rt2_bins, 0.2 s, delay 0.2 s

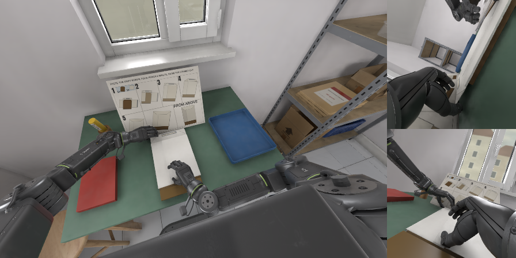R 346 8 41, 49 51 -71, 82 2 58, 38, tips 13 15 101, 18 65 105, 3 66 105, -10 66 102, -23 68 92. L 567 68 26, 35 -57 -74, 17 82 -55, 39, tips 12 -14 104, 18 -65 105, 3 -66 105, -11 -66 102, -23 -68 92. Base. Camera 123 -20 632, 57 -17 -80, -28 -96 0

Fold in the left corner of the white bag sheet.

0 128 128 128 128 128 128 98 128 128 128 128 128 128 128 128 128 128 128 128 128 128 128 126 126 136 128 128 128 129 128 128 128 128 128 128 128 128 128 128 128 128 128 128 128 128 128 128
